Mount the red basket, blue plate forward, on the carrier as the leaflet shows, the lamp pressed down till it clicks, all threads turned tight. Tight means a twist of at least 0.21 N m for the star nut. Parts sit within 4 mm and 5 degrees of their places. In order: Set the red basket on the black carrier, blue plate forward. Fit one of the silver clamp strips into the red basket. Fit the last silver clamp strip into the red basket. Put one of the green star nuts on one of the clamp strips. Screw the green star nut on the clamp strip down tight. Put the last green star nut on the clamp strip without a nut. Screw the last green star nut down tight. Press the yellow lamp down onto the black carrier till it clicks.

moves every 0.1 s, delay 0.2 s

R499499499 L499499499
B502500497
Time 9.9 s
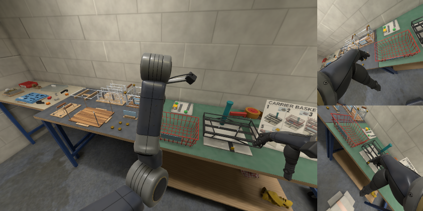C533 R596591313499600500491500600096t515488623i521606624m504606625r487607622l472604602e621597240 L502572354500600500509500400096t515512623i521394624m504394625r487393622l472396602e495588293 E495533

B508499489
L499500499 B517497478
B525496467
B533495457
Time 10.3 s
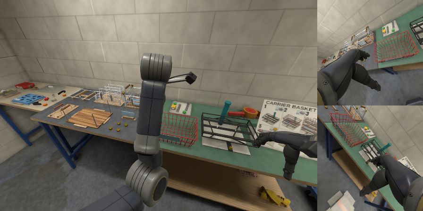C533 R596590313499600500491500600096t515488623i521606624m504606625r487607622l472604602e622597242 L503571354500600500509500400096t515512623i521394624m504394625r487393622l472396602e495588295 E495533

B539493448
B545491441
B549490435
B552490430
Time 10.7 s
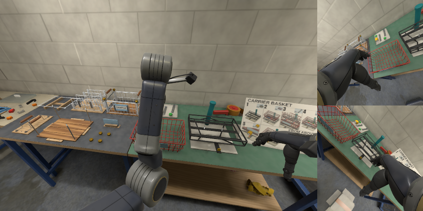C533 R597591313499600500491500600096t515488623i521606624m504606625r487607622l472604602e622597241 L503572354500600500509500400096t515512623i521394624m504394625r487393622l472396602e495588293 E495533

B555489426
B556488424
B556488424
B555489426
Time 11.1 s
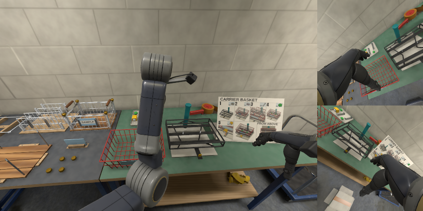C533 R597591313499600500491500600096t515488623i521606624m504606625r487607622l472604602e622597240 L503572354500600500509500400096t515512623i521394624m504394625r487393622l472396602e495588293 E495533

B553490429
B549491434
B545492440
B539493448
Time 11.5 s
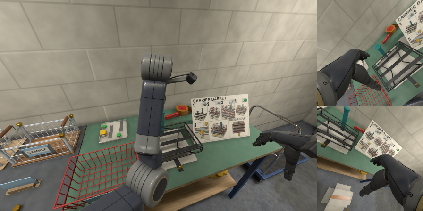C533 R596591312499600500491500600096t515488623i521606624m504606625r487607622l472604602e621597240 L503572353500600500509500400096t515512623i521394624m504394625r487393622l472396602e495587292 E495533

B533494456
B526495466
B518497476
B509499487
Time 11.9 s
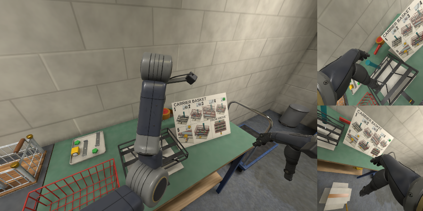C533 R596591312499600500491500600096t515488623i521606624m504606625r487607622l472604602e621597239 L502572353500600500509500400096t515512623i521394624m504394625r487393622l472396602e495587292 E495533

hold
hold
hold
hold
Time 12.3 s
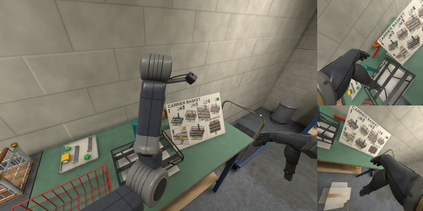C533 R596591312499600500491500600096t515488623i521606624m504606625r487607622l472604602e621597240 L502571353500600500509500400096t515512623i521394624m504394625r487393622l472396602e495588293 E495533

hold
hold
hold
hold
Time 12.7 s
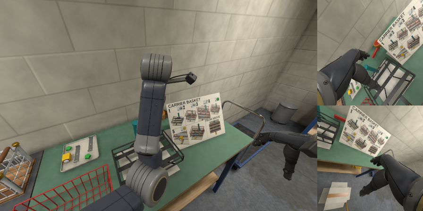C533 R596591313499600500491500600096t515488623i521606624m504606625r487607622l472604602e621597240 L502572354500600500509500400096t515512623i521394624m504394625r487393622l472396602e495588293 E495533

hold
hold
E507505
E530523
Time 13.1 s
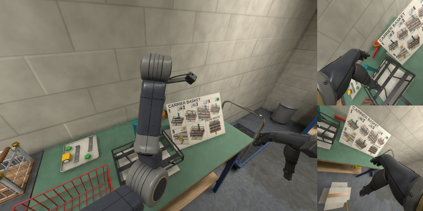C533 R596591313499600500491500600096t515488623i521606624m504606625r487607622l472604602e621597241 L502571354500600500509500400096t515512623i521394624m504394625r487393622l472396602e495588293 E495533

E561547
E590569
E603579
E596573
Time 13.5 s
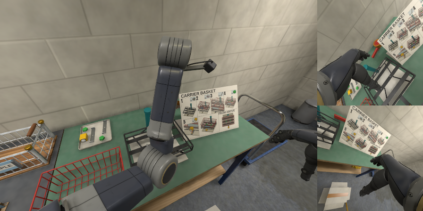C542 R611588293499600500512500599096t515488623i521606624m504606625r487607622l472604602e621594217 L528569353500600500488500401096t515512623i521394624m504394625r487393622l472396602e508585295 E507542

E568552
hold
hold
hold
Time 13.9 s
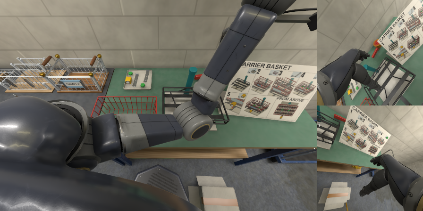C557 R625584256499600500544500590096t515488623i521606624m504606625r487607622l472604602e609590182 L567564341500600500456500410096t515512623i521394624m504394625r487393622l472396602e529580293 E527557

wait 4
L498499500
L498498501501501500500
L498497504501502500500
L497495507502503500500e497498511
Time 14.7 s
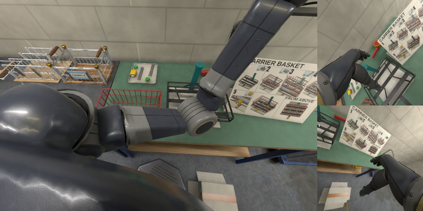C558 R626583255499600500546500589096t515488623i521606624m504606625r487607622l472604602e608589180 L569564340500600500454500411096t515512623i521394624m504394625r487393622l472396602e529580293 E528558

L496494510503505501500e495498516
L495493512504506502500e494497518
L494492514505507502500e492497521
L492491517506509502500e489498524
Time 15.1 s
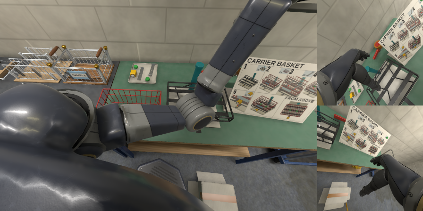C558 R626583255499600500546500589096t515488623i521606624m504606625r487607622l472604602e608589180 L568562344498600504449502414096t515512623i521394624m504394625r487393622l472396602e528579299 E528558

L490491519506510503500e487497527
L489491521507511505500e484495530
L487493522507512506500e481495531
L484494524507512507500e477495532
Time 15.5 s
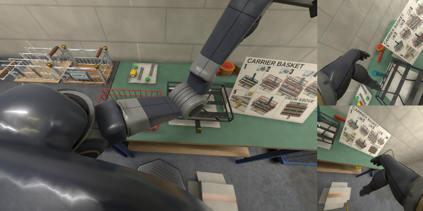C558 R626583255499600500546500589096t515488623i521606624m504606625r487607622l472604602e608589180 L565558352494599513437507423096t515512623i521394624m504394625r487393622l472396602e522578311 E528558

L481496525507513509500e472495534
L478498526507514510500e468495534
L475502527506514511500e465494533
L472506527504514513500e460492532
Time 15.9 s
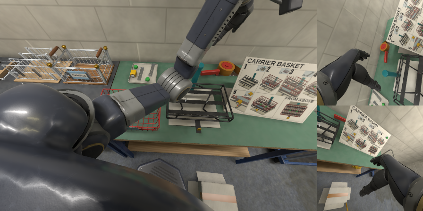C558 R626584255499600500546500589096t515488623i521606624m504606625r487607622l472604602e608590180 L558556364485595526422505438096t515512623i521394624m504394625r487393622l472396602e509576326 E528558

L467509527502514514500e456493529
L462513527501514515500e453492526
L458517525499514515500e449492523
L454520523496514515500e446491519
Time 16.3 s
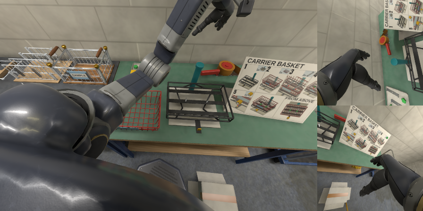C558 R626584254499600500546500589096t515488623i521606624m504606625r487607622l472604602e608590180 L544559376473589536411490456096t515512623i521394624m504394625r487393622l472396602e490572339 E528558

L449524521494513514500e444492514
L444526519492512513500e442491509
L440528515489511512500e442490504
L437529510487510510500e443490499
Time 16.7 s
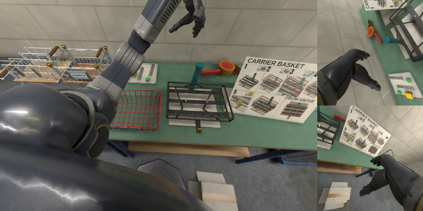C558 R626583254499600500546500589096t515488623i521606624m504606625r487607622l472604602e608590180 L523569387460584538409467476096t515512623i521394624m504394625r487393622l472396602e465569345 E528558

L435529505485508507500e441489493
L434528500484507504500e445490489
L434527494483506502500e446491483
L435526489483504499500e451490481
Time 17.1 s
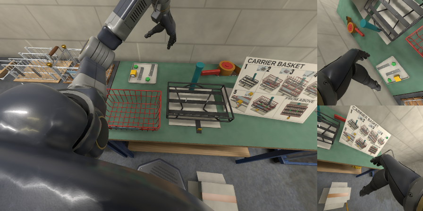C558 R626583254499600500546500589096t515488623i521606624m504606625r487607622l472604602e608590180 L495582390453584527413451498096t515512623i521394624m504394625r487393622l472396602e439564342 E528558

L437524485484502497500e453489477
L441522481485501495500e457492474
L445518479485499492500e462491473
L449515477487498491500e466491472
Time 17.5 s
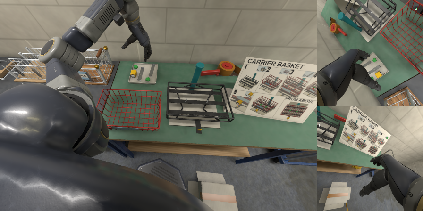C558 R626583254499600500546500589096t515488623i521606624m504606625r487607622l472604602e608590180 L467594384456589508412455515096t515512623i521394624m504394625r487393622l472396602e418560331 E528558

L454514476489496490500e469493472
Re501500499 L459512475490495489500e474493471
L463509476492495489500e478493473
L467507478494495490500e481494474
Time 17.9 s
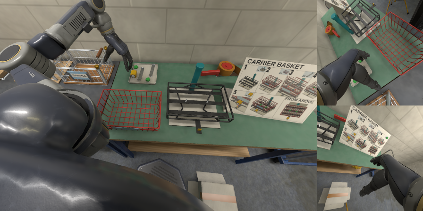C558 R626584255499600500546500589096t515488623i521606624m504606625r487607622l472604602e608590180 L446602373470595489406472518096t515512623i521394624m504394625r487393622l472396602e404557318 E528558

L472506479495494491500e484493475
L476505481496494491500e487494478
L480503483497495492500e490496482
L484502486498496493500e492498484
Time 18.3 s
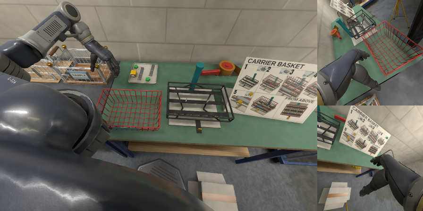C558 R626583255499600500546500589096t515488623i521606624m504606625r487607622l472604602e609590180 L432605364486597479401488512096t515512623i521394624m504394625r487393622l472396602e396554306 E528558

L487502489499496495500e494498488
L490501492499497496500e496498490
L494500494e498498495
L498499497500499499500
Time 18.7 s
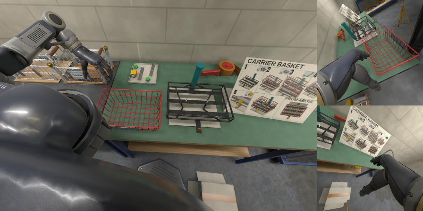C558 R626583255499600500546500589096t515488623i521606624m504606625r487607622l472604602e609590180 L426606358497597476400499506096t515512623i521394624m504394625r487393622l472396602e393553301 E528558

L500499498
hold
hold
hold
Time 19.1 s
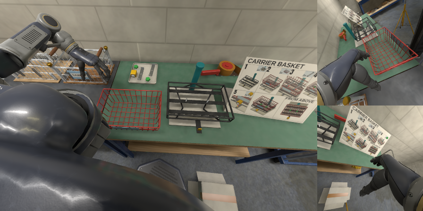C558 R626583255499600500546500589096t515488623i521606624m504606625r487607622l472604602e609589180 L425606357499597475400500505096t515512623i521394624m504394625r487393622l472396602e393553300 E528558

hold
hold
L500499498
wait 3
Lm500501500
Li498500500m500515500r500508501l500502501
Li496500500m500547485r500538496l502520507
Li495500500m501555465r502563471l505552498
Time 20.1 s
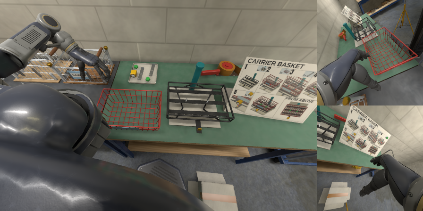C558 R626583255499600500546500589096t515488623i521606624m504606625r487607622l472604602e609589180 L425606357499597475400500505096t515512623i521394624m504395625r487393622l472396602e393553299 E528558

Lm502543453r502554450l507562471
Li498500500m502518464r503528451l505542452
Lr501505472
Lm501501494l500500484
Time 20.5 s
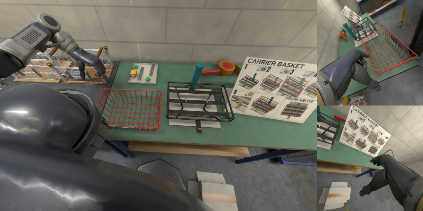C558 R626583255499600500546500589096t515488623i521606624m504606625r487607622l472604602e609589180 L425606357499597475400500505072t515512623i516396624m505454585r489459584l478457590e393553299 E528558

Lr500499497l501500498
R497501500500499500500t500508501i500492501m500492500r500492500l500494503 Lt500492501i500508501l501500497
R493503502501496500500t500512501i500488501m500488500r500488500l500491505 L499500498t500488501i500511501r500500499
R486506505501492500500t500511501i500487501m500488500r500488500 L499501498t500488501i500512501
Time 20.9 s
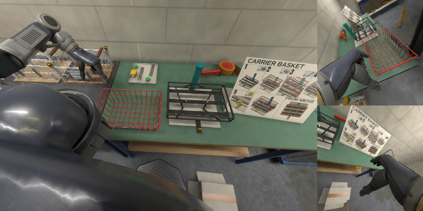C558 R626583255499600500546500589096t515488623i521605624m504606625r487606622l472604602e609590180 L425606357499597475400500505071t515512623i516395624m507456575r490460567l479462563e393553299 E528558

R479509509501488500500t500512500i500489500m500488500r500488500l501494503 L500502498t500488500i500513500
R472512513501485500500t500512500i500489500m500488500r500488500l501492503 L500503498t500487500i500514500
R467513515501483500500t500512500i500489500m500488500r500488500l501490502 L500504498t500487500i500513500
R465513516501482500500t500512500i500489500m500488500r500488500l500489501 L500504498t500488500i500513500
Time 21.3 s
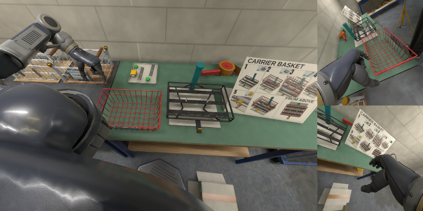C558 R619587258499600501532499595072t515503624i521589626m504590625r488590622l472594607e608595183 L425607357499597475400500505047t515497624i516412625m507456574r490460566l479461559e393553299 E528558

R463512516501482500500t500511500i500488500m500488500r500488500l500488500e500510511 L499503498t500489500i500512500
R462511516501482500500t500510500i500488500m500488500r500488500l500489500e503507512 L499503497t500491500i500512500
R461511517500482500500t500509500i500494500m500489500r500493500l500488500e506506516 L500503497t500491500i500504500
R461511517500482500500t500508500i500494500m500495500r500495500l500495500e508505519 L500504498t500492500i500504500
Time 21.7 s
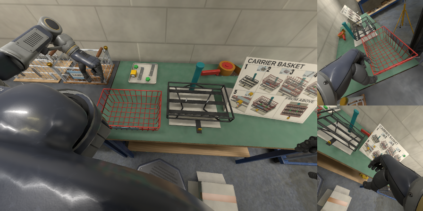C558 R603593266499600502505498600042t515518624i521575626m504575625r488575622l473579609e608599188 L425609356499597475400500505024t515482624i516428625m507456574r490460566l479461559e392555298 E528558

R461510517500481501500t500503500m500497500r500496500l500495500e509504521 L500504498t501489498i501513497m500500499r500500499
R461510517500481501500i500499500r500497500e510503524 L500504498t500499500i500502500m499500500r499500500
R461510517500482500500t501506498i500495499m500497499e511502528 L500503497t501489497i501510497m500500499r500500499
R461511517501482500500t500502500i500499500m500499500e509502531 L500503497t499502501i499494502m500500501r500500501
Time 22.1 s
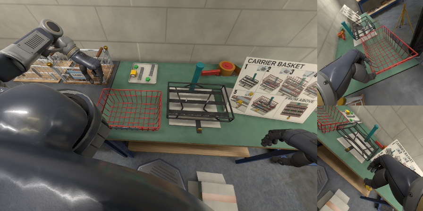C558 R585597274499600501476498597027t515525625i521567626m504567625r488568622l473571609e612600198 L425611356499597475400500505008t516471624i516438624m507456574r490460566l479461559e392555298 E528558

R461511517501482500500t500506499i500496499m500498499e509501533 L500503497i499496501
R461510517500482500500t499499501i500501500m500501500e509499537 L500503498
R461510517500482500500e507498540 L500503498
R460510517500482500500e505499542 L501504498
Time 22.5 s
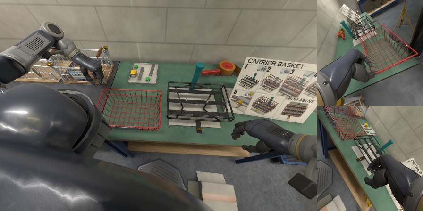C558 R567602282499600501450499587021t515529624i521564625m504565625r488567622l473569609e617600214 L425613355499597475400500505010t515471624i515435625m506456575r490460566l479461559e392556298 E528558

R460510517501482500500t500499500e501498544 L501504497
R460510517501482500500e497498544 L500503497
R460511516500482500500e493498544 L500503497
R460511516500482500500e490497544 L500504497
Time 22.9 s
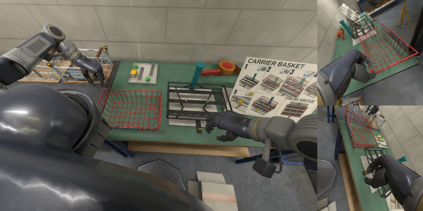C558 R549607290499600500428499569024t515528624i521566625m504566625r488567622l473569609e618599234 L425615354499597475400500505011t515472624i515434625m506456575r490460566l479461559e392557297 E528558

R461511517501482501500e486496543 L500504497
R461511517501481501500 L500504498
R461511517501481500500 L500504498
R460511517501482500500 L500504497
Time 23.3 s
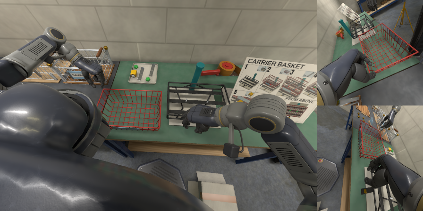C558 R531612298500600500411500546024t515527624i521566625m504566625r488567622l473569609e612597253 L425617354499597475400500505011t515472624i515434625m506456575r490460566l479461559e392558296 E528558

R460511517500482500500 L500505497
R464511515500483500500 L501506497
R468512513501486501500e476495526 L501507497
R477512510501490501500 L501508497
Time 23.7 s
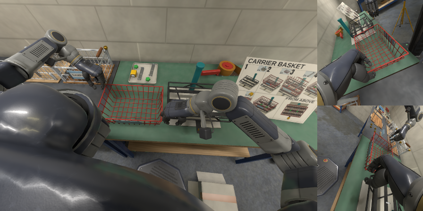C558 R513618306501600499402501519024t515527624i521566625m504566625r488567622l473569609e600595270 L425619353499597475400500505011t515472624i515434625m506456575r490460566l479461559e392560296 E528558

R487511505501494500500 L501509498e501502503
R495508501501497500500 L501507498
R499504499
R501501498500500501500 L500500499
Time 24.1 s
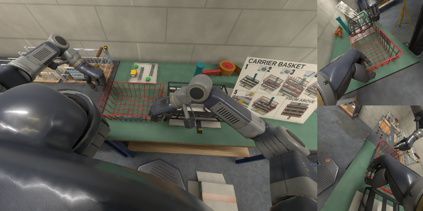C558 R504623309501600500400501505024t515527624i521566625m504566625r488567622l473569609e594594275 L425623353499597475400500505011t515472624i515434625m506456575r490460566l479461559e392561296 E528558

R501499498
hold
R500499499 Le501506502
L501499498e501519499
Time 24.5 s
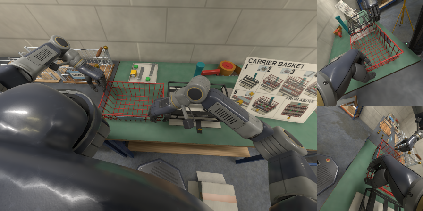C558 R504623310500600500400500505024t515527624i521566625m504566625r488567622l473569609e594595275 L425624353499597475400500505011t515472624i515434625m506456575r490460566l479461559e392561296 E528558

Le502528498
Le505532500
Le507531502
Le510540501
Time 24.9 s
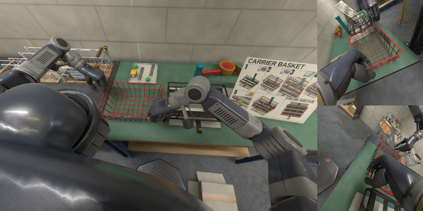C558 R504624310500600500400500505024t515527624i521566625m504566625r488567622l473569609e594595275 L425624353499597475400501505011t515472624i515434625m506456575r490460566l479461559e392569295 E528558

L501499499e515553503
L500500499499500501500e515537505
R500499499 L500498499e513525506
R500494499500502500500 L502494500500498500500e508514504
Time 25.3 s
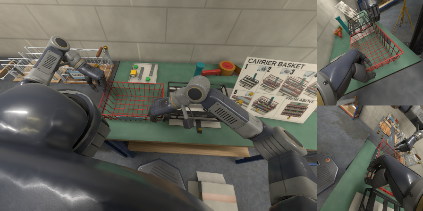C558 R504624310500600500400500505024t515527624i521566625m504566625r488567622l473569609e594595275 L425624353499597475400500505011t515472624i515434625m506456575r490460566l479461559e397585296 E528558

R499489499500504499500 L503490501501496500500
R498490500500508498500 L504490504501493500500
R497493501500512498500 L506492508502489500500
R495496502500515498500 L508495511502487501500
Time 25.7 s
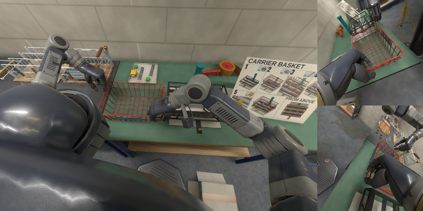C558 R503621310501600500400501510024t515527624i521566625m504566625r488567622l473569609e594593276 L426621354500597476400500500011t515472624i515434625m506456575r490460566l479461559e399588296 E528558

R494498502500516497500 L509497511502485501500
R495498502499517497500 L510498511502484501500
R495498502499518497500 L509498511503484501500
R495498502499518497500e492492509 L509498510503484501500e500504493
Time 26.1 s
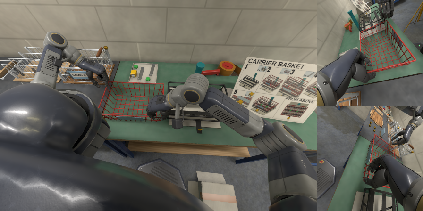C558 R501619311505600498405505532024t515527624i521566625m504566625r488567622l473569609e592591279 L429620359503598478402499479011t515472624i515434625m506456575r490460566l479461559e399590295 E528558

R495499502499517497500e491492510 L509499509503483501500
R495499502498517498500e489494509 L508499507503483501500
R494499502498517498500 L508499506503483501500
R495499503498517498500 L508499504503483502500
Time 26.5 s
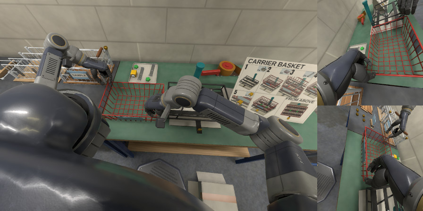C558 R499619313509599494418510556024t515527624i521566625m504566625r488567622l473569609e588588283 L433619364507598484411499455011t515472624i515434625m506456575r490460566l479461559e400593291 E528558

R495500503498517498500 L508499503502483502500
R495499503498518498500 L508499503502483502500
R495499502498517498500 L508499503503483502500
R496500502498517498500 L508499502503482502500
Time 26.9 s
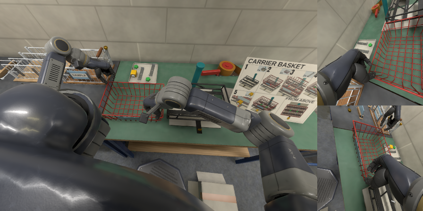C558 R497619314509599488436515575024t515527624i521566625m504566625r488567622l473569609e582587286 L436619367508599489426498433011t515472624i515434625m506456575r490460566l479461559e401597287 E528558

R496500502497517498500e485494508 L508499502502482502500
R496500502497517498500e485494508 L508500502502483503500e509514499
R496501503497516499500e485496506 L508500502502483503500e515519502
R495501503497516499500 L508500502502483503500e516518503
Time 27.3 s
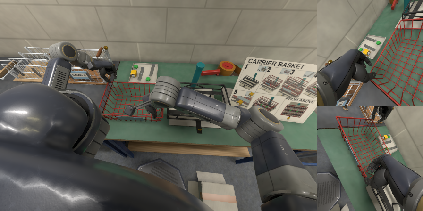C558 R495619316508598481459521589024t515527624i521566625m504566625r488567622l473569609e575585290 L440619369506600494447499415011t515472624i515434625m506456575r490460566l479461559e403602284 E528558

R495500502497517499500 L508501502501483503500e512512504
R496501502497517500500 L508501502501482503500e507507504
R496502502498516500500 L508501502501483503500
R497503502498514500500 L507502501501485502500
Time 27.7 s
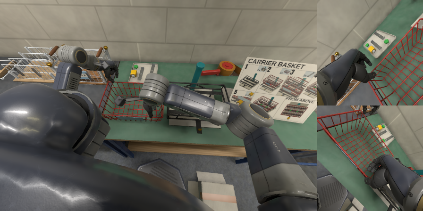C558 R492620317504597475483526595024t515527624i521566625m504566625r488567622l473569609e569584291 L443620371503600498471499404011t515472624i515434625m506456575r490460566l479461559e408608285 E528558

R497505501498511500500 L506504501501488502500
R499508500498508500500 L504507500501492502500
R499509500499504500500 L502509499500496501500
R500505499 L501505499500498500500
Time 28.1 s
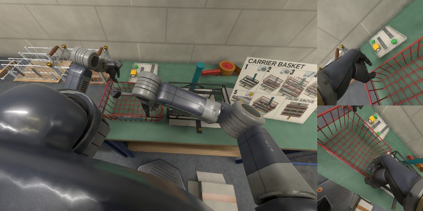C558 R490622318499596471502529596024t515527624i521566625m504566625r488567622l473569609e565586291 L446622372500600500492500400011t515472624i515434625m506456575r490460566l479461559e411610287 E528558

hold
hold
hold
hold
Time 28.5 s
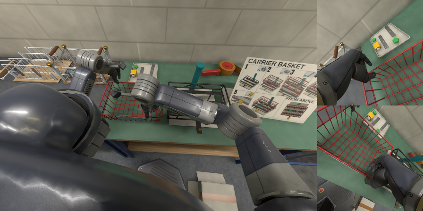C558 R490624318498595470504530595024t515527624i521566625m504566625r488567622l473569609e565586291 L446624372500600500495500400011t515472624i515434625m506456575r490460566l479461559e412611286 E528558

hold
R501499498500501500500
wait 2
R500504497t500504500i500497500m500497500r500495500l500496500 L501504498t500495500i500504500
R500509495t500505500i500496500m500496500l500495500 L501509498t500494500
R501512495i500496500m500496500r500495500l500495500 L500511499t500494500i500504500
